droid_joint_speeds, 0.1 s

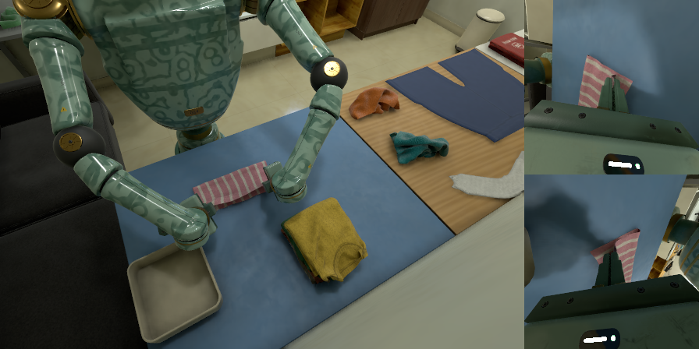R joints 68 8 -93 49 141 -109 -27, 408 -57 38, -61 17 -77, -79 -24 57, 1. L joints 75 23 -107 67 140 -108 -5, 382 175 36, -61 6 -79, 79 15 -59, 2. Torso joints 382. Base. Camera 795 -32 746, -52 22 -83, 36 93 2

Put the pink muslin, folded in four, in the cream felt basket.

[-0.02, -0.16, -0.01, -0.29, 0.04, -0.12, -0.07, 1.00, -0.04, -0.03, 0.01, -0.12, 0.04, -0.02, -0.04, 1.00, 0.000, 0.000, 0.000, 0.00]
